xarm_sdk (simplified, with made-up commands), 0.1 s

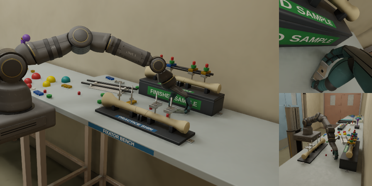R 557 -412 12, 0 0 -100, 55 -83 0, 48, tips 12 8 104, 20 69 105, 6 69 105. Base. Camera -409 -929 423, 76 57 -31, 62 -78 7
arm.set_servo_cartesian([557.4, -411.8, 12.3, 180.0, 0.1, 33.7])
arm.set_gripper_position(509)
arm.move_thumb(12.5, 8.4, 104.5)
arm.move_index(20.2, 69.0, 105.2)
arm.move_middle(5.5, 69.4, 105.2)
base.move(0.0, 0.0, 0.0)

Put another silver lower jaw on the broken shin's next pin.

arm.set_servo_cartesian([557.4, -411.8, 19.9, 180.0, 0.1, 33.7])
arm.set_gripper_position(350)
arm.move_thumb(13.2, 19.6, 103.4)
arm.move_index(19.2, 62.0, 105.2)
arm.move_middle(5.5, 63.4, 104.2)
base.move(0.0, -0.1, 0.0)
